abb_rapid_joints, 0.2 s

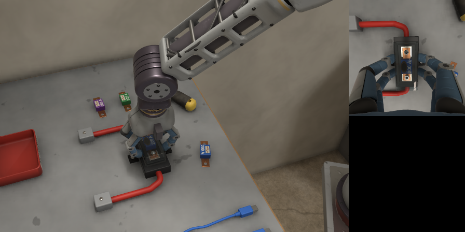R joints -6 21 113 -19 41 167, 831 5 44, 14 -20 -97, -84 -54 -1, 42, tips 18 -30 147, 18 29 146, -18 30 147, -18 -30 147. Torso joints 307. Base. Camera 643 572 715, 16 -69 -70, -97 -23 0
MoveAbsJ [-6.3,20.9,112.9,-18.6,41.0,167.3], vmax, fine, tool0;
g_MoveTo 42.2;
Set_thumb [18.4,-29.6,146.7];
Set_index [18.4,28.7,146.4];
Set_middle [-18.4,29.7,146.7];
Set_ring [-18.4,-29.8,146.5];
Set_torso [306.6];
Set_base [0.0,0.0,0.0];

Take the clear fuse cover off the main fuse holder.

MoveAbsJ [-6.3,20.9,112.9,-18.7,41.0,167.4], vmax, fine, tool0;
g_MoveTo 26.3;
Set_thumb [18.4,5.6,131.0];
Set_index [18.4,-17.4,121.7];
Set_middle [-18.4,-17.2,121.8];
Set_ring [-18.4,17.4,121.8];
Set_base [0.0,0.2,0.0];
